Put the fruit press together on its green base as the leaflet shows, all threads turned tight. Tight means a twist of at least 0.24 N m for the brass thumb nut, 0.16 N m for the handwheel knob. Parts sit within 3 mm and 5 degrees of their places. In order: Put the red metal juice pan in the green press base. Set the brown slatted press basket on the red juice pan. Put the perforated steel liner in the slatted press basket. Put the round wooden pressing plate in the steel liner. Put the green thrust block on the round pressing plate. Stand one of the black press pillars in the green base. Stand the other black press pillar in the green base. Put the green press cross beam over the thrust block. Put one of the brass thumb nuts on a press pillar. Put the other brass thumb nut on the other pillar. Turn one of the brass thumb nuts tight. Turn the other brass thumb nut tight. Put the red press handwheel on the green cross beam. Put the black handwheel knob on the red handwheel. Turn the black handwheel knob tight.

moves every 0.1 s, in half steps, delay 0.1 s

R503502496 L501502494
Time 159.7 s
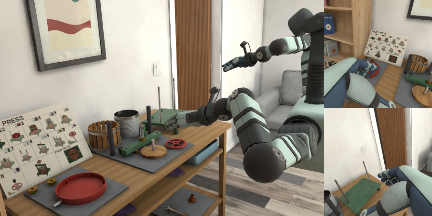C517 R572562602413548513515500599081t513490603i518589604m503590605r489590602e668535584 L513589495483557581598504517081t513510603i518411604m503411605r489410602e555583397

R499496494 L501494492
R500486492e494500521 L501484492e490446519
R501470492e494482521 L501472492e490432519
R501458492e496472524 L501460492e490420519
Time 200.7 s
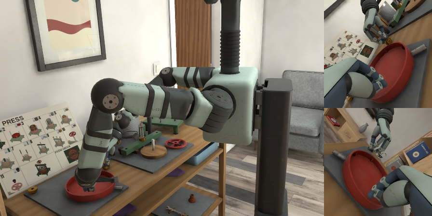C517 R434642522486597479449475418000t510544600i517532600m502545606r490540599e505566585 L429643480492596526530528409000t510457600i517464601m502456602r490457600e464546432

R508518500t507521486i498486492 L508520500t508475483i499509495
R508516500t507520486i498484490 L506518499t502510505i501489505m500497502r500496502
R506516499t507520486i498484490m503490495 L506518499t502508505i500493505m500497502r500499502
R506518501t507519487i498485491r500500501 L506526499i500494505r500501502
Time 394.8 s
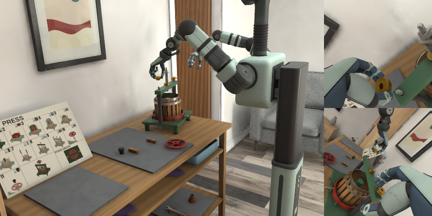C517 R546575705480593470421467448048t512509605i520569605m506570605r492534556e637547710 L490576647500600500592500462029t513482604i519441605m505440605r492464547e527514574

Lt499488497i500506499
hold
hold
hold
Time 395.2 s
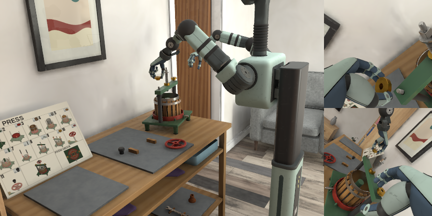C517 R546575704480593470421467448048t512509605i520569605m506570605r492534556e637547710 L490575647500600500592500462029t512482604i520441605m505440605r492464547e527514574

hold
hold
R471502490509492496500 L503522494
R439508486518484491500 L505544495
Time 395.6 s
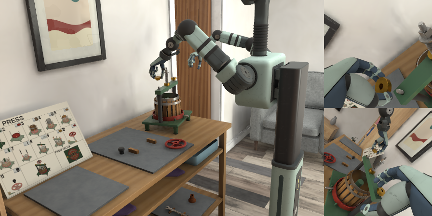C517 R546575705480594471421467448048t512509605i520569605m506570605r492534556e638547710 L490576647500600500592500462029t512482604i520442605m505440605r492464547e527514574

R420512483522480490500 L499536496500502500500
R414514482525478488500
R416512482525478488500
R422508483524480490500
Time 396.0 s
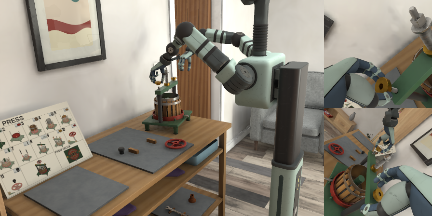C517 R528578702492598484429483432048t512509605i520569605m506570605r492534556e614538702 L490582647500600500592500461029t512482604i520442605m505440605r492464547e525516575

R428508484522480490500
R438508484520482492500
R462506487515488497500
R489502494 Lt501488497
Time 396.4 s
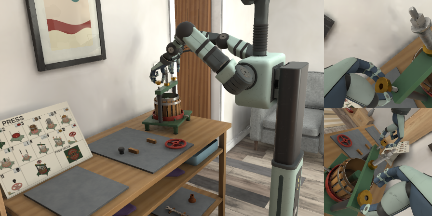C517 R514580700500600499439500421048t512509605i520569605m506570605r492534556e588537684 L491582647500600500592500461029t512482604i520442605m505440605r492464547e525516575

hold
hold
hold
hold
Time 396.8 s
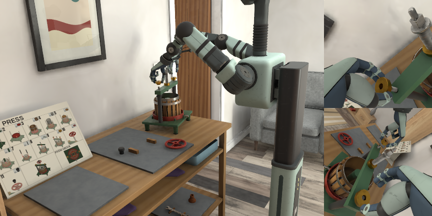C517 R513580700500600501439500421048t512509605i520569605m506570605r492534556e586538682 L491582647500600500592500461029t512482604i520442605m505440605r492464547e525516574

R503500494
hold
hold
hold
L504506499
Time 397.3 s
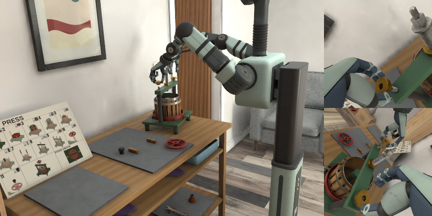C517 R513580700500600501439500421048t512509605i520569605m506570605r492534556e586538683 L490582647500600500592500461029t512482604i520442605m505440605r492464547e525516574

L504514499
L502516498
L500512498
L502508498
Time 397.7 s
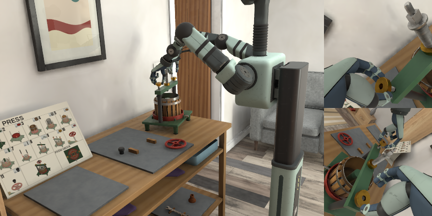C517 R513580700500600501439500421048t512509605i520569605m506570605r492534556e586538683 L491584647500600500592500461029t512482604i520442605m505440605r492464547e525517575

L503506496
L503504496
hold
L502498498
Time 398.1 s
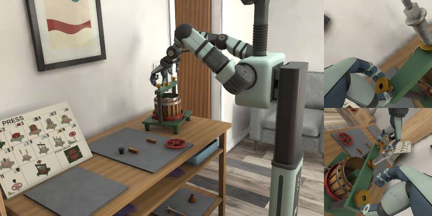C517 R513580700500600500439500421048t512509605i520569605m506570605r492534556e586538683 L491586647500600500592500461029t512482604i520442605m505440605r492464547e524518575

hold
hold
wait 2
L504498499
hold
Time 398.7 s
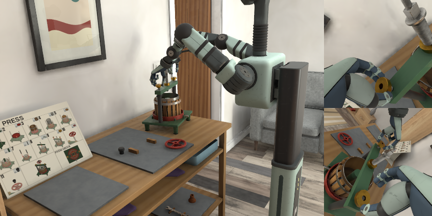C517 R513580700500600500439500421048t512509605i520569605m506570605r492534556e586538683 L491586647500600500592500461029t512482604i520442605m505440605r492464547e524518575

hold
hold
L502506498498500502500
L502516498495500503500t502488498i498506499
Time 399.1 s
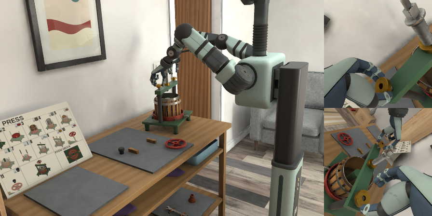C517 R513580700500600500439500421048t512509605i520569605m506570605r492534556e586538683 L491586647500600500592500461029t512481604i520442605m505439605r492464547e524518575

hold
L502504498
hold
R505500495
L502500498
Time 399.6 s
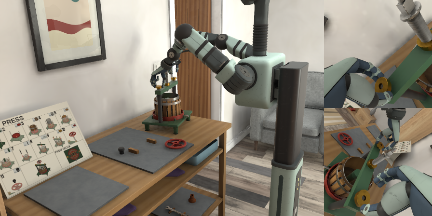C517 R513580700500600501439500421048t512509605i520569605m506570605r492534556e586538683 L491588647499600498592501461029t513481604i519441605m505439605r492464547e524518577

hold
R505502497t500502500i500498500m500498500
R503516494t500503500r500500499
R503532494t501508500i500496500m500497500r500500498
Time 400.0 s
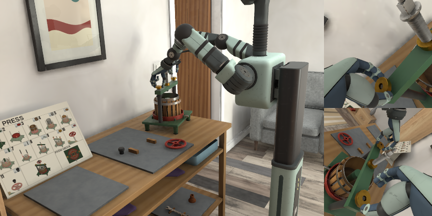C517 R513580700500600501439500421047t512509605i520569605m506569605r492534556e586538683 L491588647499600498592500461029t513481604i519441605m505439605r492464547e524518577

R505536497t500501500i500499500m500499500r500500499
R505532497r500500501 Lt500488497
R503520496r500500501
hold
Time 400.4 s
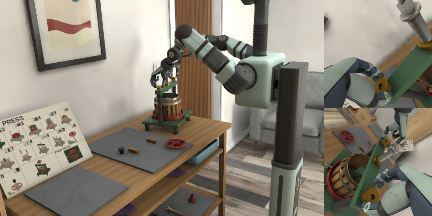C517 R513587699500600500439500421041t513513605i520566605m506567605r492534555e587540685 L491588647499600498592500461029t513481604i519441605m505439605r492464547e524518577

hold
Rt500502500i500498500m500498500
Rt500505500i500495500m500495500
Rt500505500
Rt500505500i500495500m500495500
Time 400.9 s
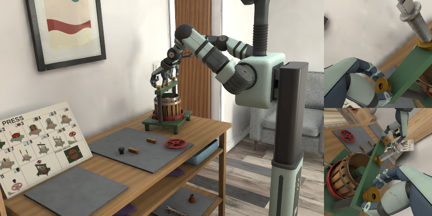C517 R513588699500600500439500421039t513513605i520565605m506565605r492534555e588540685 L491588647499600498592500461029t512481604i519441605m505439605r492464547e525518577

Rt500499500i500496500m500495500
Rt500503500i500499500m500499500
Rt500508498i500498499m500499499r500500498
Rt501513497i500496499m500497498
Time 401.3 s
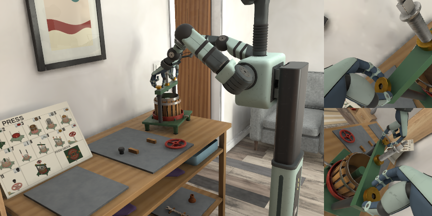C517 R513588699500600500439500421032t513515605i520560605m506560605r492534555e588540685 L491588647499600498592500461029t512481604i519441605m505439605r492464547e525518577

Rr500500497
Rt501513497i500496499m500495499
R503498493r500500498
Rm499494499r500500498
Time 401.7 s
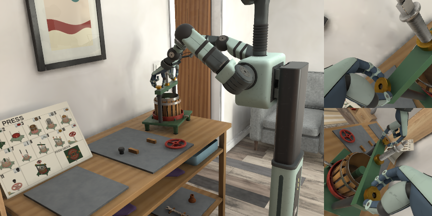C517 R513588700500600500439500421027t513518604i520557604m506560604r492534552e588540685 L491588647499600498592500461028t512481604i519441605m505439605r492464547e524518577

Rr500500498
Rt501512498r500500498
Ri499498500r500500498
Rr500501498
R501498494500506498500 L500500492502506498500
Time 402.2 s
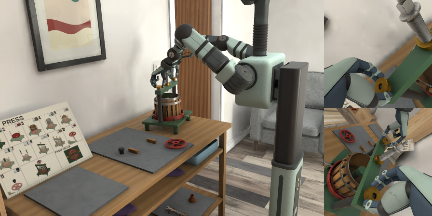C517 R513588700499600500439500421027t513518604i520556604m505559605r492534550e588540686 L491588647499600498592500461028t512481604i519441605m505439605r492464547e525518577

R501500494500516498500e496504499 L496498489505516497500
R499502494500542500500r500501499 L496498489505540497500
R501502494500566500500t500511498e561496554 L498498491502564498500
R503500494502578498500t499512498r500501499 L498498491500578500500t497489497i500507498
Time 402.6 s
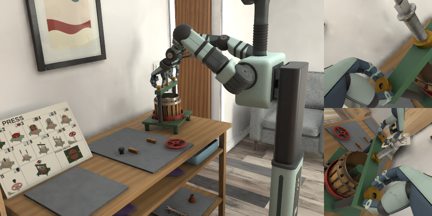C517 R513588700500600500427500431027t514518604i519556605m505559605r492535548e591539688 L491588647500600500585500447028t514481604i519441605m505440605r492464547e521519571

R503498496502586498500t500511498m500495499 L497500493500584500500
R503498496502588500500m500494498 L497500493500586500500e470534456
R500498498502586500500i500496499m500492498 L497500493500586500500
R502498498502560500500 L495498493502560500500
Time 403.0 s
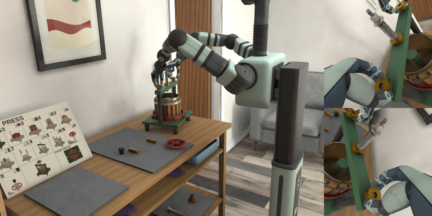C517 R513588699500600500401501485027t512520604i520558605m505561605r492536547e604540698 L491588647500600500540500409028t514481604i520441605m505440605r492464547e515524558

L495498495502526500500t496489498
R504498499500504500500 L497498495
hold
R504500499500502500500
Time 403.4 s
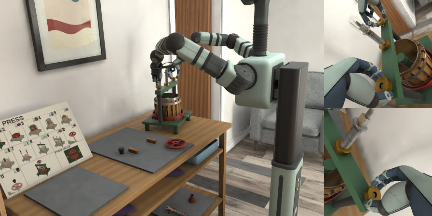C517 R512588699500600500401500511027t512520604i520558605m505561605r492536547e605539698 L491588647500600500514500401028t514481604i520441605m505440605r492464547e513526557

R502500498500516500500 L497498495500512500500
R503498496500532498500t502508498 L497498495500530500500t495489497
R501498496500540498500 L499498496500542500500
R499498496500544498500 L499498496500546500500
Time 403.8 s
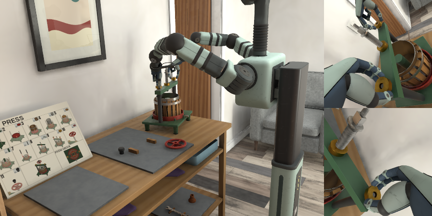C517 R512588699500600500403500523027t512520604i520558605m505562605r492536547e604539698 L491588647501600500503500400028t513481604i520441605m505440605r492464547e513527557

R501498496500558500500 L499500496500558502500
R503500496500576500500t502510498i499496499e447476447 L498500498500574502500
R503500496500584498500e434462420 L498500498500584500500
R503498496500586498500e425462400 L498500498502586500500
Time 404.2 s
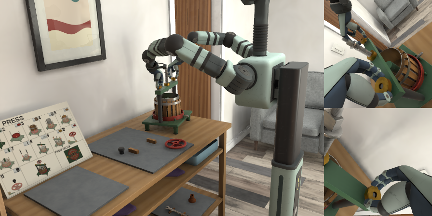C517 R512588699500600499421500562027t512520604i520558605m505561605r492536547e597535691 L491588646500600499461500408028t512482604i520442605m505440605r492464547e513528563

R505496497502560498500 L500500498502560500500
R505496495502524500500t501508498i499494499m500490497 L500500500500524500500
R507498495500506500500
hold
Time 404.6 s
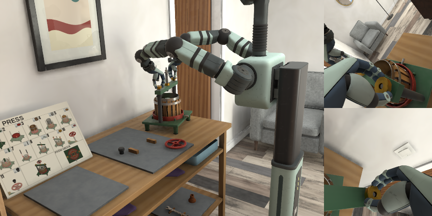C517 R511588699500600500454500589027t513521604i520558605m505562606r492536547e587530678 L491588646501600500426501433028t512481604i520442605m505440605r492464547e514531574

Rt501506499i499494499m500491497 Lt498490498i499505499m501504499
R505498495498502498500t500503500i499498500m500496499 L500500500502502502500t499496500i500502500m500502500
R505498497498504498500t500499500i500500499m499500500e489498484 L500500500502506502500t500501500i500499500m499500500
R505500497500506498500i500501500m499500500e489496482 L502498498500508500500m499499500
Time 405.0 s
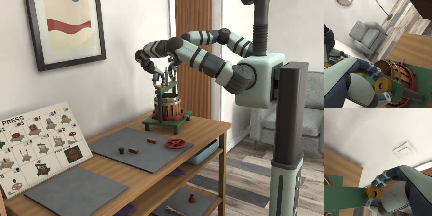C517 R511588699500600500455500589027t513521604i520559605m506563606r492536547e587530678 L491588646501600500426500433029t513482604i520442605m506440605r492464547e514531574

R504502499500504500500t500499500m500501500e490498486 L503496494i500499500m500499500
R504502501498468500500t500499500i500501500e525484517 L503496496500466500500t500501500i500499500m500499500
R504502499498422500500t500497500i500502500m500502500 L502496498500420502500t500502500i500498500m500498500
R509498498498396500500t500493500i500506500m500505500r500499502 L504496499500396502500t500505500i499494500m500495500r500501502
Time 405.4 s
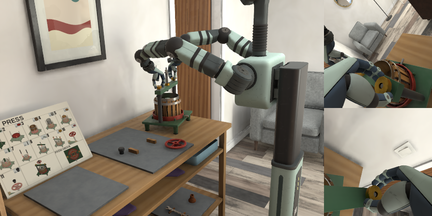C517 R511589699501600500449500586030t513520604i520561605m505564606r492536547e589528677 L491588646501600500430501429032t512483604i521439605m505438605r492464547e514531572

R509496498498390502500t500492500m500504500r500499504 L506496501500390500500i499493500m500494500r500501504
R506498499498388502500t500494500m500501499r500499504 L502496502500390500500i499495500m500496500r500502505e500490457
R502500500498388502500r500499505 L498498502500390502500i500498500m500499500r500501505
R502500502498388502500r500499504 L498500502500390502500r500501504
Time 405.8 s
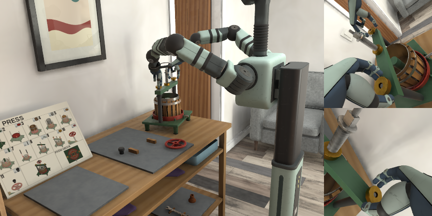C517 R512588699501600500403501525042t513512604i520566605m505568606r492535551e604527691 L491588646501600500501500400043t512488604i520433605m505432605r492466550e513527557

R504500501498388502500t500502500i500499500m500499500r500499504 L500498502502390502500t500498500i500501500m500501500r500500503
R506498501498388502500t500506500i500495500m500496500r500500502 L500498500502392502500t500495500i500504500m500504500r500500502
R504498501498394502500t500505500m500495500 L500498500500396502500i500505500m500505500
R504498499500428502500t500505500i500495500m500495500 L500498500500428500500t500496500i500505500m500505500
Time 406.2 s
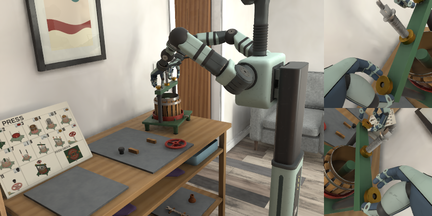C517 R513588699500600500416500445040t513513604i520565605m505566605r492534555e600533692 L490588646500600500574500433040t512486604i520434605m505434605r492466555e519521565

Rt499499500i500496500m500496500 Lt500496500i500505500m500505500
R503498493500500500500t499500500i500499500m500498500 L503500496500498500500t501499500i500501500m500501500
R502498490500510498500t500508498i499497499m500498499r500500499 L503498494500508500500t502488498i500505499m500505498r500500499
R501498494500526498500t501522495i499491498m500492498r500500498 L501498496500524500500t503475493i499511497m500511496r500500497e482512478
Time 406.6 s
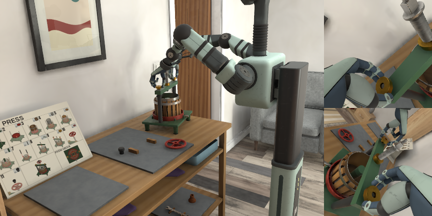C517 R513588700499600500437500422033t513515605i520560605m505561605r492534555e593537689 L490588647500600500591500459032t512484604i520439605m505439605r492466555e523519574

R501498496500542500500t502528492i498488497m500489496r500500497 L500500498500544500500t503467488i498516496m500515494
R501498494500552500500t502525493i499491498 L500498498502554500500t503467487i498515495
R499498494502558500500t503524492r500500498 L500498498502558500500m500515494r500500498
R499498496502572500500t503521494i499493498m500491497r500500498 L500498498500570500500t502471489i499513496m500513495r500500498
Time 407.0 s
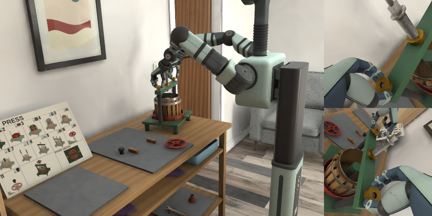C517 R513589700500600500418500442026t512519604i519556604m505560604r492534553e599533692 L491588647500600500576500435027t513480604i520441605m505441604r492466552e519521566

R499498496500590500500t503520494i499494498r500500498 L502498498500588500500t501475491i499511497m500511496r500500498
R499498496500600500500t503518495m500493498r500500498 L503498496500600498500t500482495i499507499m500507498r500500498
R499498496502604498500t503516496i499496499m499494498r500500498 L503500496500602498500t500490498i499503500m500503499r500500498
R500500498502604498500t504513497i499497499m499494498r500500498 L503500496500604500500t500494499i499502500m500502500r500500498
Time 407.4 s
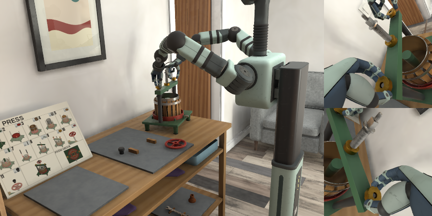C517 R512589699500600500400500492026t511519604i520556604m505560604r492534551e606529693 L491588646500600500534500406027t513480604i520441605m505440604r492466550e514525557

R500500498502604500500t504511497r500501498 L503500496500604500500t500494499i500502500r500499498
R502500500502602500500t504510498 L503500496500602500500i500503499m500504499
R502500500502600498500t503512497i500494499m500492498 L505500497500600500500t500487497i499507499m500507498
R504500499502572500500t502517495i499491498m500489497r500501499 L505498495500570500500t500482495i499509498m500509497r500499499
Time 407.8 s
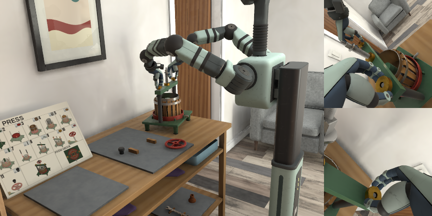C517 R511589699500600499428501570026t513520604i519557604m505561605r492535548e596525682 L490588646500600500450500413029t513481604i520440605m505439605r492465548e513529566

R505500497502530500500t502518494m500489496 L505498495500528500500t501480494i499510498m500510497
Rt502520494i499490497m500486496 Lt501482494r499499499
L507498497t501483495
Rt501516496i499491498m500488497 Lt500486496i499507498m500508497
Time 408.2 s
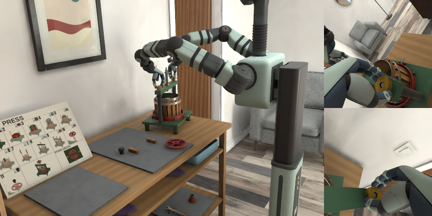C517 R511589700500600500454500589025t514521604i519557605m505561605r492536547e588526674 L490588646500600500426500433027t513480604i520440605m505439605r492464547e514531574

R507500497500504500500t500507499i499496500m500495499e492502490 L507498497500502500500t500494499i499503499m500503499
R507500497500506500500t500500499i500501500m500500499e489500484 L507498497500504500500t501500500i500499500m500499500r501500500
R507500497500506500500t500500499m500501500e489500484 L505498497500506500500t501500500
R508500500t500499500i500501500e492502490 Li500499500m500499500
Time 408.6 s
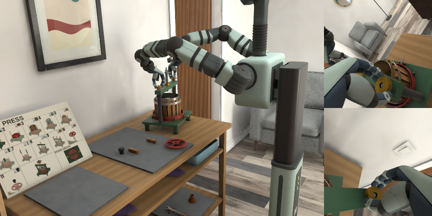C517 R511589700500600500456500590027t513520604i520557605m505562605r492536547e587525673 L490588646500600500425500434030t512481604i520440605m505439605r491464546e514531574

R508500500498468500500i499501500m499500500 L504500499500468500500t500501500i500499500m500499500
R506500499498422498500t500498500i499502499m500501499 L504500501500422500500t500502500i500497500m500498500
R507498497498398500500t500494500i499507499m500506499r500499502 L506496501500396502500t500506500i500494500m500494500r500501502e487490420
R507496495498390502500t499492500i500508500m501507500r500499504 L504496501500388502500t500506500i500493500r500502505
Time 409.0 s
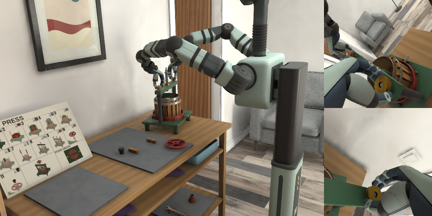C517 R511589700501600500435501576031t514519604i519560605m504564605r492536547e594523678 L490588646501600500443500418033t513482604i520438605m505436605r492464546e513529567

R504496499498390502500m500504501r500499504 L502498500500390500500i500496500m501497500r500502507
R502498502498388502500t499497501i501502501m500500501r500499505 L500498502500390500500i500499500m501500500
R502500502498388502500m500498500r500499504 L497498504500390502500r500500504
R504500503498388502500t500502500m500499500r500500504 L499498504500390502500t500498500i500501500m500501500e523474549
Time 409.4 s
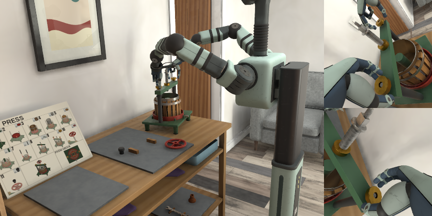C517 R512588699501600500400501505045t513511604i519568605m505569605r492534552e605525690 L491588646501600500522499402043t513488604i520432605m505432605r492466553e513526557

R504500503498388502500t500506500i500496500m500496500r500500502 L500498502502390502500t500495500i500504500m500504500
R504498501498394502500t500505500i500495500m500495500 L500500500502394502500i500505500m500505500
R505498497500428502500t500504500i500495500m500495500 L500498500500430502500t500496500i500505500m500505500
R503500496500472500500t499499500i500495500m500495500 L502498498t500497500i500505500m500505500
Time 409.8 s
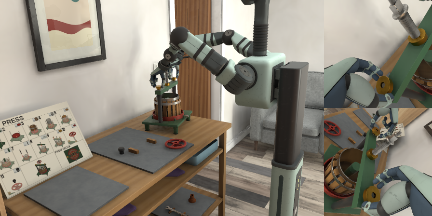C517 R512588700500600500428500430038t513514605i520564605m505565605r492534555e596535690 L490588646500600501586500449037t513484604i520435605m506435605r492466555e520520570

R503498494500500500500i500496500m500495500 L503498494500500500500t500501500i500502500m500502500
R503496493500510500500t500507499i500497499m500497499 L503498494500508500500t501493499i499503499m500502499
R503496494500526500500t502522495i499491498m500492497r500500498 L503498496500524500500t502479495i499509498m499509497r500500498
R503500496500544500500t504535487i498485495m500486494 L502500498500544500500t504466487i498516495m499516494
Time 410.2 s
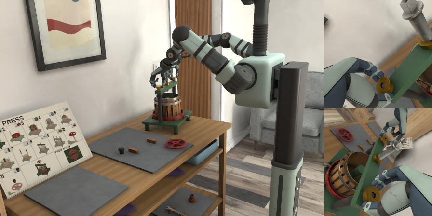C517 R513588700500600501436500423032t512515605i520559605m505560605r492534555e594536689 L490588646500600500590500457032t513483604i520439605m506439605r492466555e522520573

R501498494500554500500t505539484i498483495m499483493r500500497 L502498498500554500500t504465484i498518494m499517493r500500498
R499498494500558498500t504536485 L503498496500556498500t504464484i498520494m500518493r500500498
R499498494500572498500t504532488i498485496m500484494r500500498 L503498496500572498500t502470488i498517495m500515494r500500498
R499498496502590500500t503528491i498489497m501488496r500500498 L503498496500590498500t500478493i499513497m500512496r500500498e470534454
